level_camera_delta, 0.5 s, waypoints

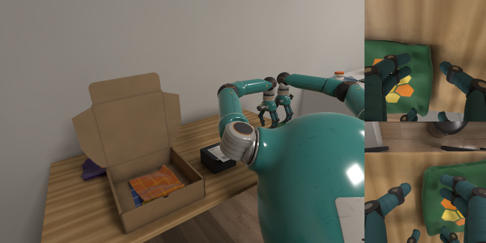R 541 514 1130, 2 100 -4, 50 -5 -86, 43, tips 0 -31 146, 12 30 147, -12 30 146. L 437 517 1064, 2 100 -5, -46 6 89, 44, tips 0 31 146, 12 -30 147, -12 -30 147. Base. Camera 1362, -3 39 92, 100 9 0

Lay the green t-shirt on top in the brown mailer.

R500524499500500500501t500500500i500500500 L501524499500500500501t500500500i500500500 B500500500
